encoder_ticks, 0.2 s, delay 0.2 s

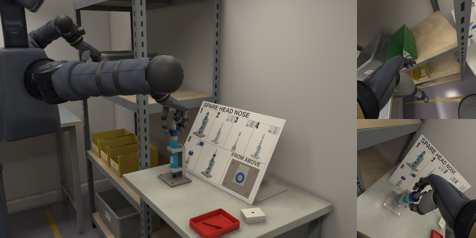R joints 108 70 -113 132 54 -70 77, 469 -273 204, 0 -1 -100, 99 -13 0, 40, tips 15 19 125, 24 73 125, 6 73 126, -10 41 59, -22 40 53. L joints 115 45 -75 135 88 -101 88, 385 125 389, 0 0 -100, -100 0 0, 96, tips 15 12 123, 21 -106 124, 4 -106 125, -13 -107 122, -28 -104 102. Torso joints 673. Base. Camera -326 -1102 532, 68 69 -25, 71 -71 -1
3278,2846,759,3546,2664,1250,2923,40,15,19,125,24,73,125,6,73,126,-10,41,59,-22,40,53,3352,2561,1199,3580,3054,902,3053,96,15,12,123,21,-106,124,4,-106,125,-13,-107,122,-28,-104,102,673,0,0,2048

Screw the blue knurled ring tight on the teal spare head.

3322,2930,720,3449,2970,1512,2241,41,16,18,125,23,74,125,6,74,126,-10,40,64,-22,40,57,3355,2560,1201,3576,3058,900,3051,96,15,12,123,21,-106,124,4,-106,125,-13,-107,122,-28,-104,102,670,0,0,2048
